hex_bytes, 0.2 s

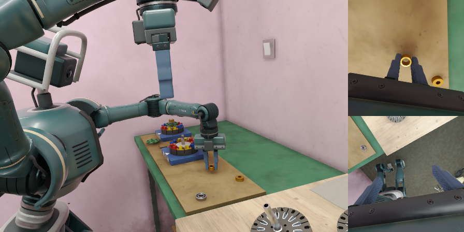R -19 55 469, 0 100 0, 3 0 -100, 110. L 101 425 931, 0 100 0, 97 0 -23, 23. Base. Camera 465, -2 23 97, 100 10 0

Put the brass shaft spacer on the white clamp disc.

80080080080080080000092270D6E0800800800FF0800800800
